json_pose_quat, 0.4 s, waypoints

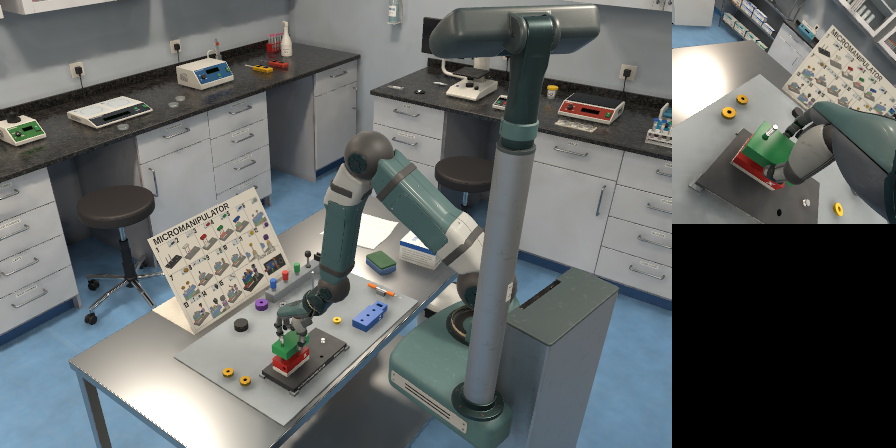R 509 149 103, 0 9 -100, 99 17 2, 29, tips 15 17 125, 15 76 125, 6 45 62. Base. Camera -471 875 1125, 65 -58 -49, -67 -74 0
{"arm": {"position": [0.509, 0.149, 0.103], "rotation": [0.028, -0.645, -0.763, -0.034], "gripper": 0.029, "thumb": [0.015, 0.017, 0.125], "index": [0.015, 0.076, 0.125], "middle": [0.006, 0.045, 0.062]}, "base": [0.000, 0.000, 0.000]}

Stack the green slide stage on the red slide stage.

{"arm": {"position": [0.509, 0.148, 0.083], "rotation": [0.027, -0.645, -0.763, -0.035], "gripper": 0.013, "thumb": [0.015, 0.028, 0.123], "index": [0.016, 0.065, 0.124]}}
